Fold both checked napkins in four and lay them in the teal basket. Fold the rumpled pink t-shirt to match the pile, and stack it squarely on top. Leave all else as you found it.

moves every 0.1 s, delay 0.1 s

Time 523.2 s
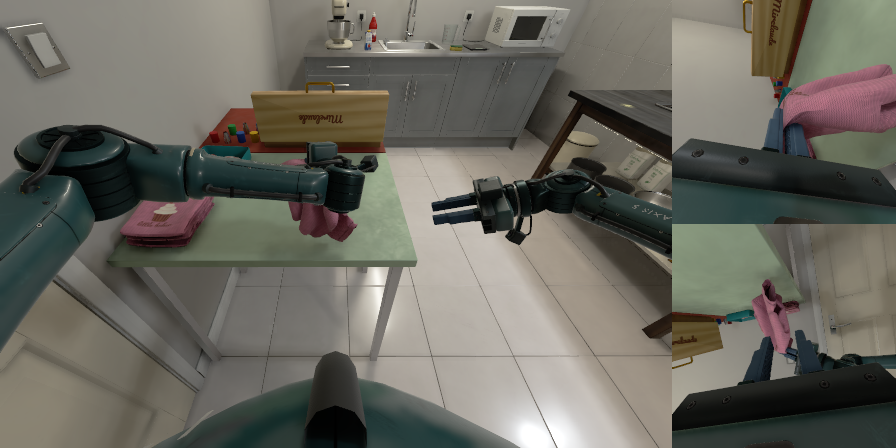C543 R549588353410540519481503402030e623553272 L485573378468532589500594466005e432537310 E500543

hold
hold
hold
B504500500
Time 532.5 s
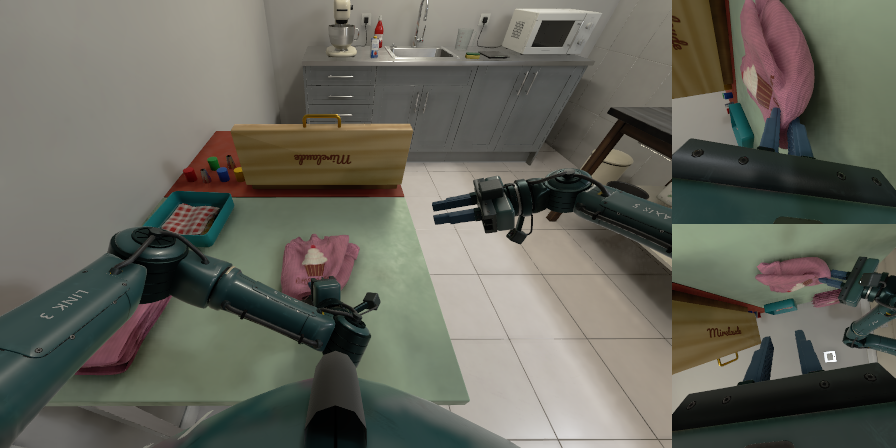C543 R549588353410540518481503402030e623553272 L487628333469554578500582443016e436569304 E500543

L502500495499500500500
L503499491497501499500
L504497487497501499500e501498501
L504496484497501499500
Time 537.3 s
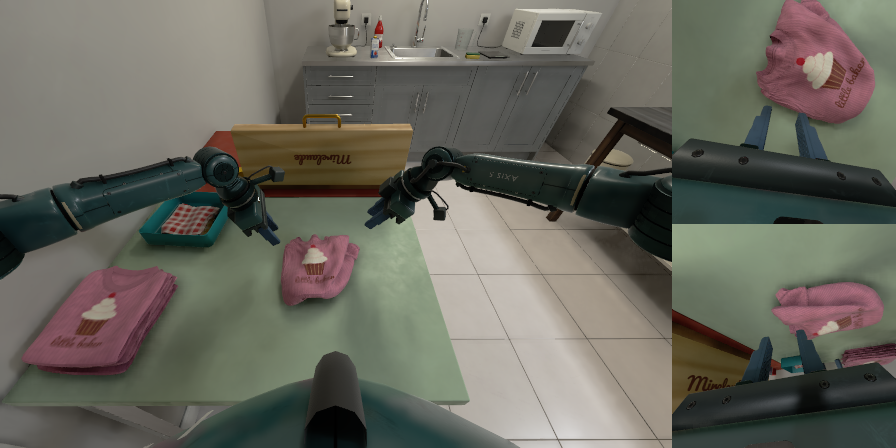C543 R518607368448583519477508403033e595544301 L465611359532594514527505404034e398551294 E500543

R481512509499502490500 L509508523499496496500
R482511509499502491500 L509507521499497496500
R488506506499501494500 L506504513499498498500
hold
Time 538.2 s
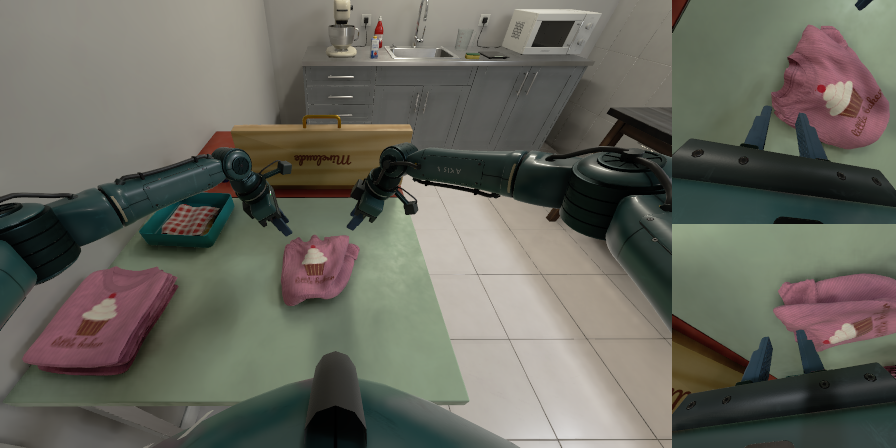C543 R509612373463591519477510403033e579542308 L469615369537592513533500406034e407555300 E500543

hold
hold
hold
R498508502498497499500 L500506501497498499500
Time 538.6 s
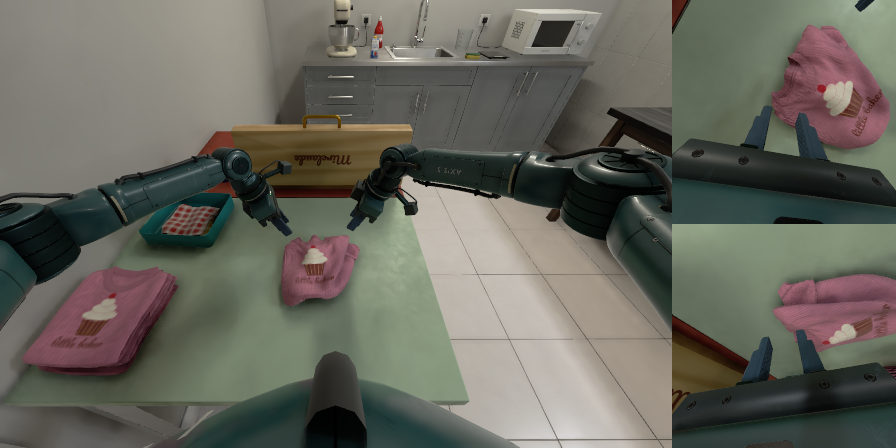C543 R509612373462591519477511403033e579543308 L469615369537592513533501406034e407555300 E500543

R496516505497493498500 L501511502495495499500
R494520506496492497500 L501515503494494499500
R495518505496492497500 L500514502494494499500
R496517503496492498500 L501514501493494500500
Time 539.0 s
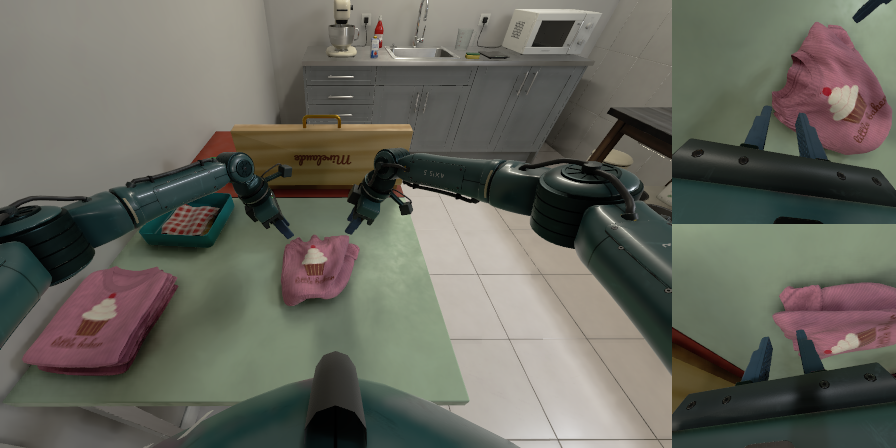C543 R507618374464593511486507401033e572547309 L469619370537592509539494408034e410557300 E500543

R497518502496493498500 L501514501494495500500
R497517502498495498500 L501514501496497500500
R497516501 L500514501
R497515501500500500500 L501514500
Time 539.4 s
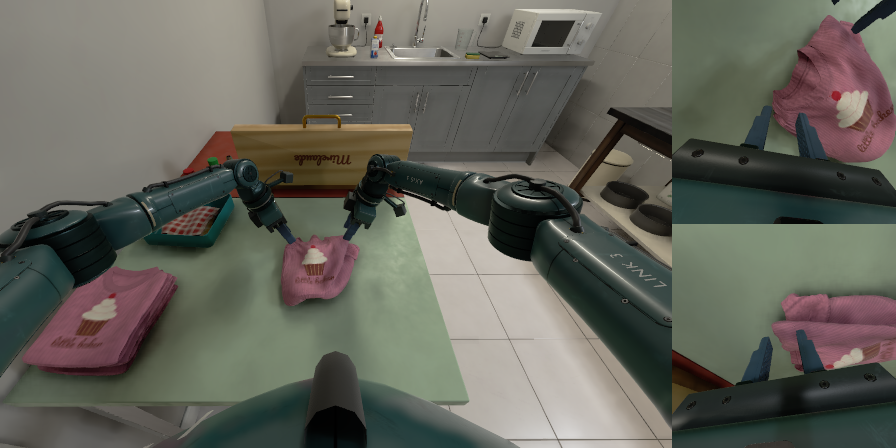C543 R505625375466594504495503400033e561553309 L470625371537593505544487411034e415560302 E500543

R498515501 L501514500
R498515500 L501514501
R498514500 L500513500
R499508500 L500508500
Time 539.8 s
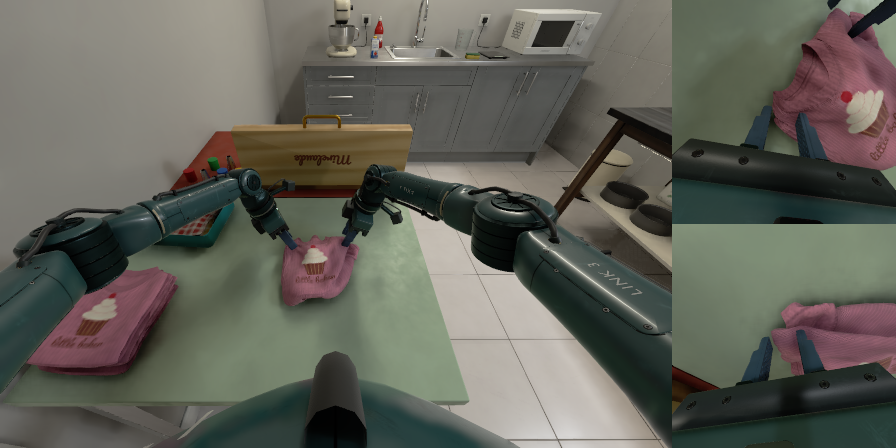C543 R504631376466594504495503400033e556557309 L470631371537593505544487411034e417563302 E500543

R500503500 Le500498501
hold
hold
hold
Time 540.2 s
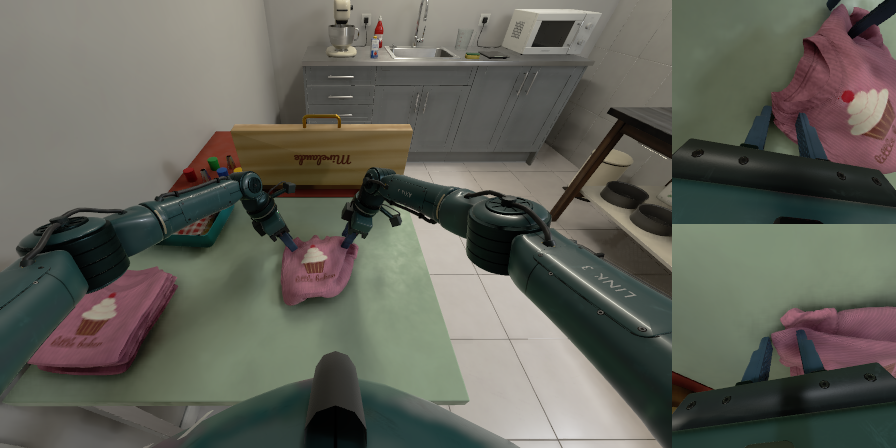C543 R504633376466594504494503400033e555559308 L470632371537593505544487411034e418562302 E500543

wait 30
R500501500500500500494 L500501499500500500494
R500502499 L501502499
R500502499500500500494 L501502499
R500502499 L501502499500500500494
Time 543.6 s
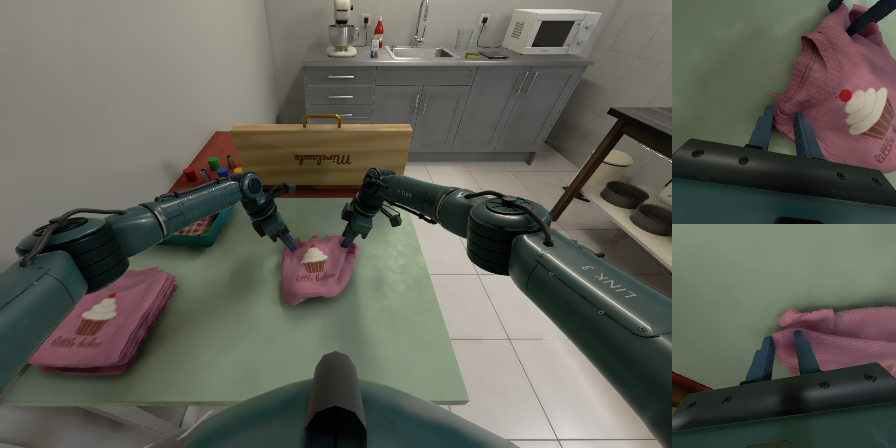C543 R504633375466594504495503400023e555559308 L470632371537593505544487411028e418563302 E500543

R500502499500500500494
R500502498 L500502499500500500494
R501502498500500500494 L501501498
L501501498500500500494
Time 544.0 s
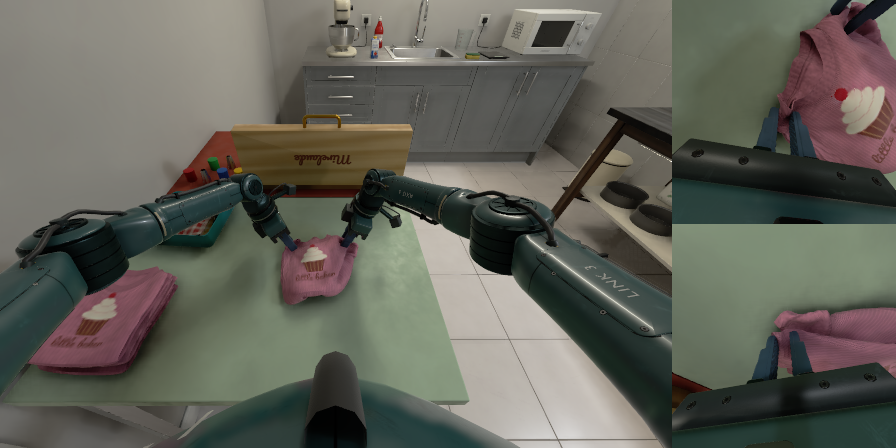C543 R504633375465594504495503400013e556559308 L471633370537593505544487411016e418563302 E500543

R501502499500500499497
R500502499 L500501499500500500497
R500501499500500500497 L501501499
R500501498 L501501499500500500497
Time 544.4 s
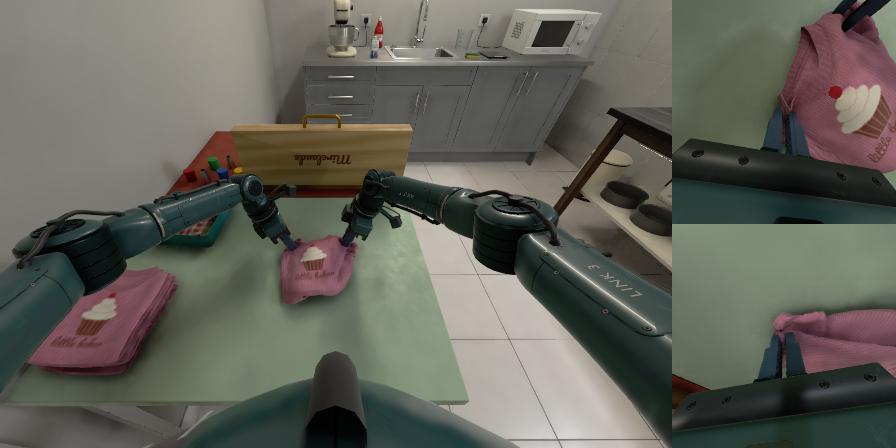C543 R504633374466594504495503400004e557558309 L471633369537593505544487411006e417563302 E500543

hold
R500501499 L500501499
hold
hold
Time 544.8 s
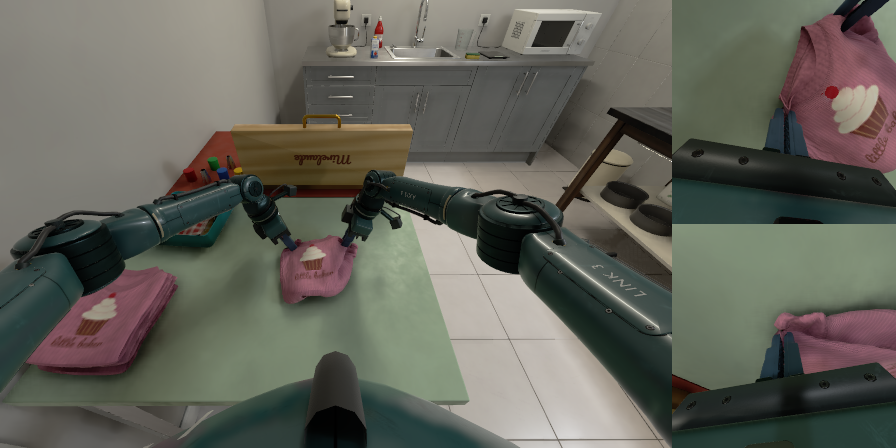C543 R504633374466594504494503400004e558558309 L471633369537593505544487411004e417563301 E500543

L500501500500500500504
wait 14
R500491496501500500500 L501492497501501500500
R500482493502500500500 L501483494503503501500
R501476491503500500500 L500477493504504501500
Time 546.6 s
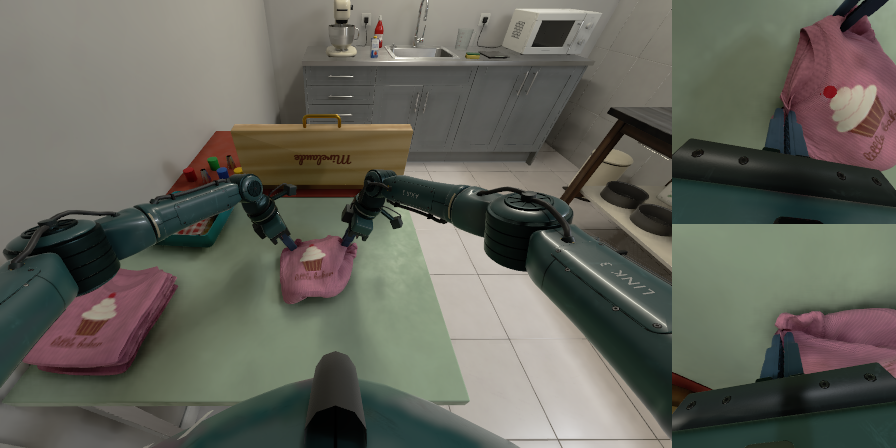C543 R504631372466594505494503400004e560557308 L471631368537593506543488411004e415563301 E500543

R501476490502499500500 L500477492503504501500
R501476490502499500500 L500477493503503500500
R501476491 L500476494503503501500
R501476492502500500500 L500476494503504501500e489486498
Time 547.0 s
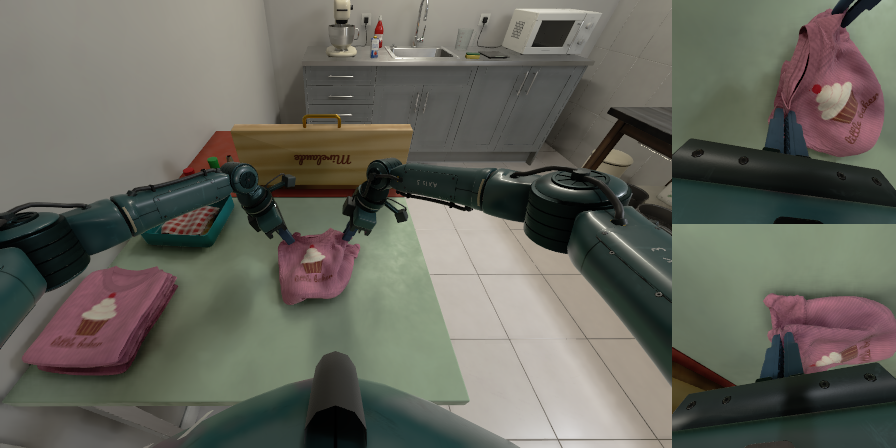C543 R505621368466594508495507400004e571549309 L471621365537593509539494408004e408558299 E500543

R501476493502499500500e513480499 L501476494503504501500e489485497
R501475494502499500500 L500477495503504500500e490487497
R501475495502500500500 L500476496503504500500
R500476496502500500500 L500475498503504501500
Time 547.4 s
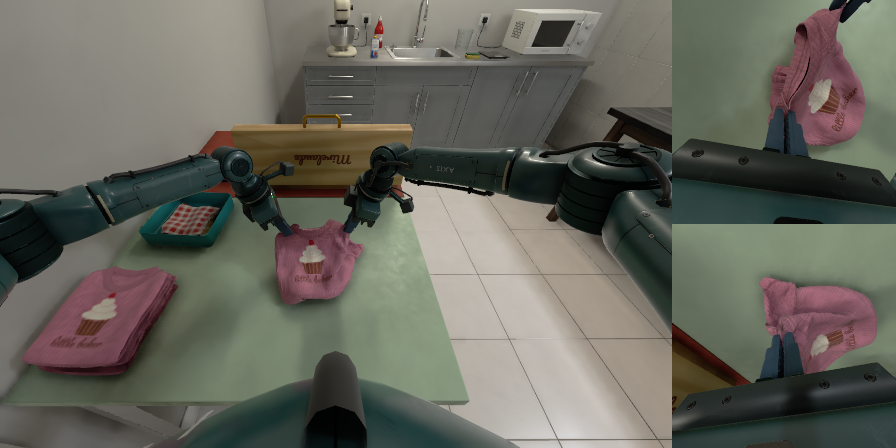C543 R505611365466593511496510401004e577541309 L471611362536593511533498406004e404553298 E500543

R501475498502499500500 L500475498504503501500
R501474499503499500500 L501475499504503501500
R501474500504500500500 L500475500504502501500
R501474500504500500500 L500474501505502501500
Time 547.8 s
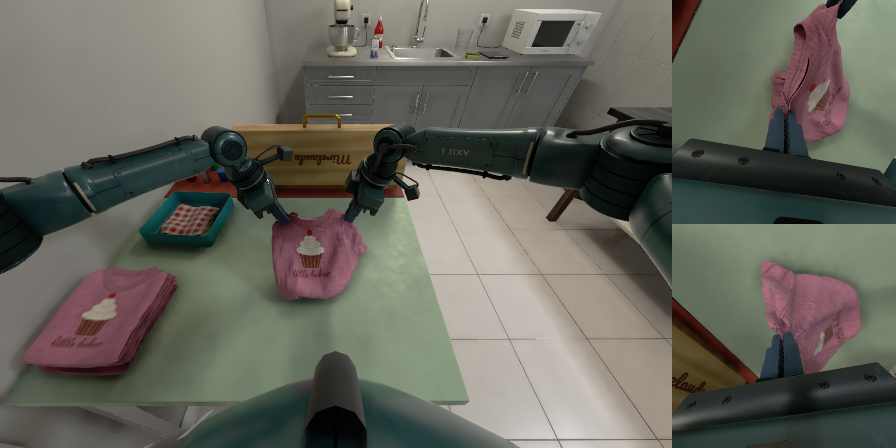C543 R506600364466593514496514401004e580535308 L471600362535592515529504404004e401548298 E500543

R501474500504499500500 L500474500505502501500
R501473500504499500500 L500473500505503501500
R501473500504500500500 L500474500505502501500
R501474500504500500500 L501474500505502501500e497486499
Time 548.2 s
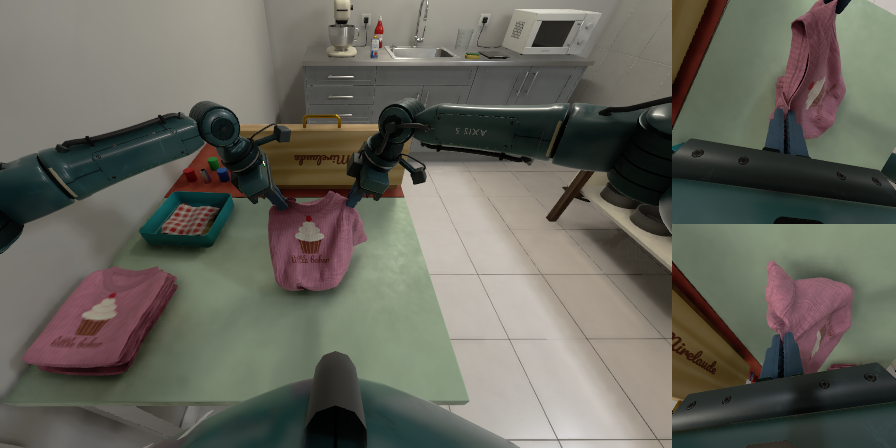C543 R506589364466592520497520402004e583529306 L471589362535592520526512404004e399544297 E500543

R501473500504500500500 L501473500504502501500e497484499
R501472501504500500500 L500472501505502501500
R501472500504500500500e504484495 L500473501505502501500
R501472500504500500500e503483495 L500472501505502501500
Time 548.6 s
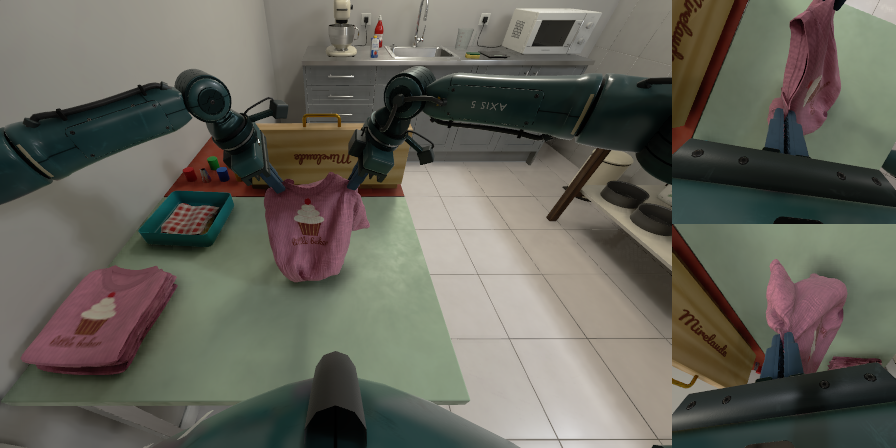C543 R507577365466591525496525403004e585523304 L471577362534591526523519405004e398537296 E500543

R501473500504500500500 L501472500505502501500
R501473500504499500500 L501472500505502501500
R501472500504499500500 L500472501505502501500
R501471500504500500500 L500472501505503501500
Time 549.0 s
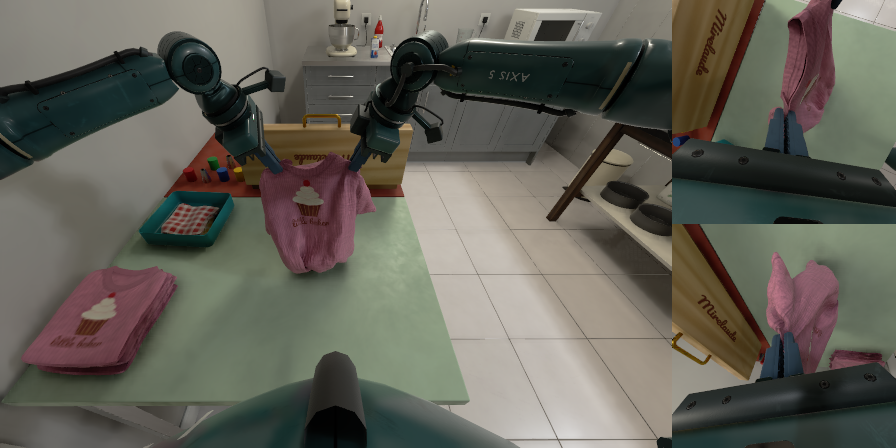C543 R507565364465589530497531405004e587517302 L472565362533589531520526405004e398533296 E500543

R501471500505500500500 L501471501505503501500
R501471500505500500500 L501470501505502501500
R501471500504500500500 L501471501504502501500
R501470500504500500500 L501471502505502501500
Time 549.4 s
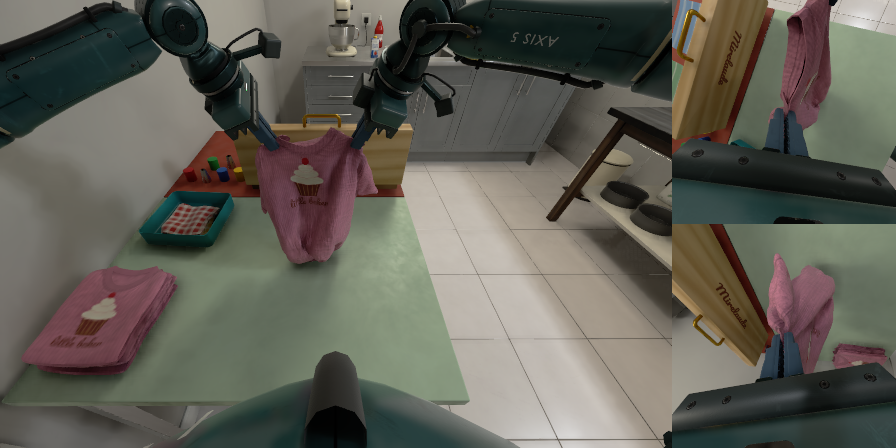C543 R508553364465587536497537407004e588512300 L472553362533587536516533407004e398528296 E500543

R501470501504500500500 L501470502505502501500
R501470501504500500500 L500470502505502501500e503485499
R501469500504499500500 L501469502505502500500e503483498
R501469500504499500500 L500469502505502501500e504486499
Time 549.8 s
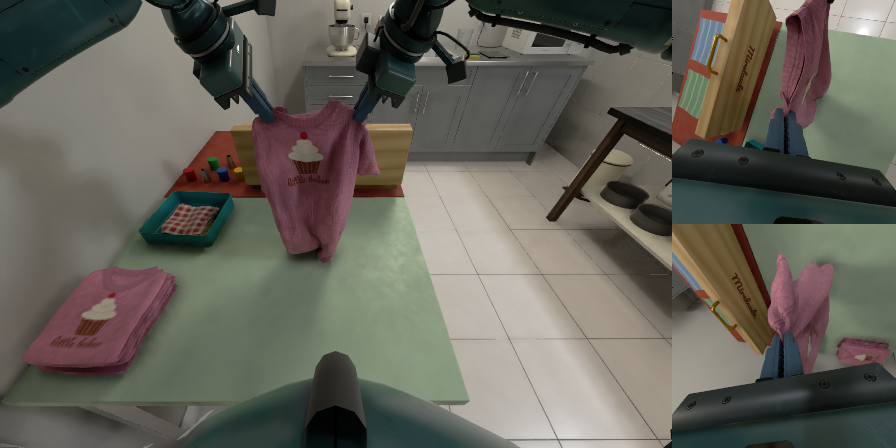C543 R508541365465585541497542409004e588507298 L472541363533585541513539409004e400523296 E500543

R501469500504500500500 L500469502505502501500e505487500
R501469500505500500500 L501469502505502501500
R501471500504500500500 L501471502505502501500
R501482500503500500500 L501482501
